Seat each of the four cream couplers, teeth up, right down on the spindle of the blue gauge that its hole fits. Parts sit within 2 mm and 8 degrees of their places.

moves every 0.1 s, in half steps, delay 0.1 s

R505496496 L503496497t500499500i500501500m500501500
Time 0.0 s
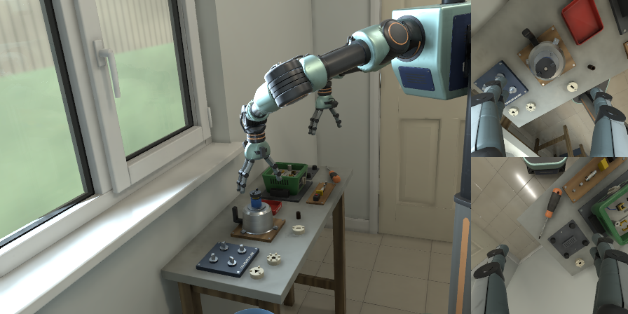C519 R591637703500600500411500454126t500425646i512574647m488574647e650553655 L512645584500600500589500546126t500575645i512426647m488426647e535552515

R508498499 L504496501500502500500t500491500i500509500m500509500
R514500504 L508494506501506502500t500488500i500512500m500512500
R523504513 L514494516501516502500t500489500i500511500m500511500
R534508527 L519492532500530500500t500492500i500511500m500511500
R549516539 L527490548500544500500t500493500i500511500m500511500
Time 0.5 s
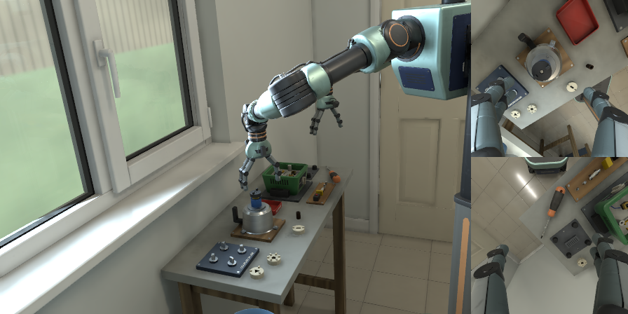C519 R593638705500600500411500454126t500425646i512574647m488574647e651555656 L514645587500600500593500538107t500563646i512439647m488439647e537559515

R563520551e535542516 L533490561500558500500t500494500i500511500m500511500
R574520558e540540518 L535490566500566500500t500494500i500510500m500510500
R582522557e540528525 L535490568501572502500t500494500i500504500m500504500
R584520556e540506531 L535490566501576502500t500493500i500503500m500503500
R587522553 L534492565500578500500t500501500i500503500m500503500
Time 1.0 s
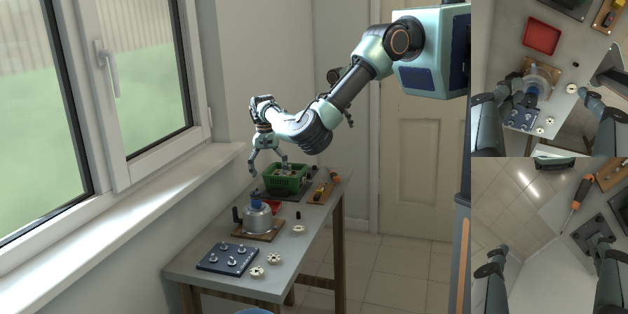C519 R610644720500600500411500454126t500425646i512574647m488574647e660563661 L522643604500600500598500481084t500553646i512452647m488452647e548588527

R588518551 L533494563498576501500t500490500i500512499m500512499
R591518546 L533500561499574503500t500497500i500501500m500501500
R592516541e550540511 L529510556501570502500t500494500i500502500m500502500
R589512532e551560500 L525518544500560500500t500501499i500495500m500495500
R588508524 L520524534500550500500
